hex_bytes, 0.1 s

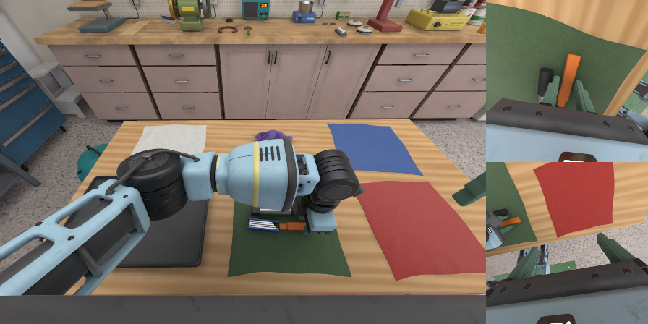R 410 258 153, 1 100 0, 100 -1 0, 110. L 164 474 202, 2 100 0, -1 0 -100, 29. Base. Head 0 49. Camera 1356, 0 75 66, 100 0 0

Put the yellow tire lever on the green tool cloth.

8008008008008008000007F58027A8800800800BC9800800800800800
